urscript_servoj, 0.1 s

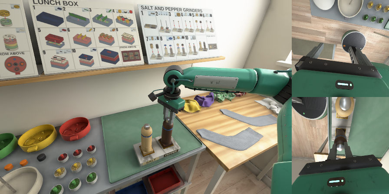R joints 118 59 -109 117 -75 89 -51, 499 -292 198, 0 0 -100, 96 27 -1, 25. L joints 139 80 -98 128 124 -116 55, 335 383 335, 0 0 -100, 0 -100 0, 110. Torso joints 600. Base. Head -22 30. Camera 138 -33 566, 80 -32 -50, -37 -93 0
servoj([2.0644, 1.0315, -1.9020, 2.0340, -1.3048, 1.5519, -0.8912]) # right
rq_move(198) # right
servoj([2.4298, 1.4020, -1.7119, 2.2302, 2.1565, -2.0187, 0.9565]) # left
rq_move(0) # left
set_torso([0.600])
set_base([0.000, 0.000, 0.0000])
set_head([-0.3824, 0.5239])

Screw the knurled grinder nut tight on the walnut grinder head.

servoj([2.0920, 1.0244, -1.9397, 2.0306, -1.2945, 1.5321, -0.3661]) # right
rq_move(254) # right
servoj([2.4289, 1.4032, -1.7126, 2.2316, 2.1547, -2.0174, 0.9559]) # left
set_torso([0.602])
set_base([0.000, 0.000, 0.0002])
set_head([-0.3821, 0.5255])
